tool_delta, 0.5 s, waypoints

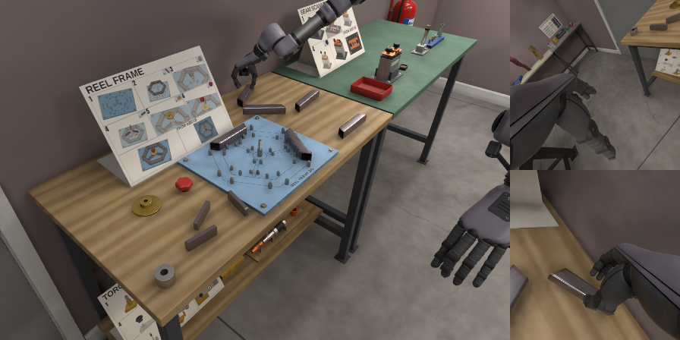R -35 637 1353, 0 100 0, -96 0 27, 38, tips 15 20 124, 23 73 126, 5 73 126, -11 40 66, -27 37 59. L 369 511 422, 0 100 0, 85 0 52, 96, tips 15 12 123, 26 -105 124, 5 -106 125, -16 -106 122, -40 -102 103. Base. Camera 1546, 0 62 79, 100 -1 0

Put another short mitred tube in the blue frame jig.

R498501509500499501500t500500500i500500500m500500500r500500500l500500500 L500500500 B500500500
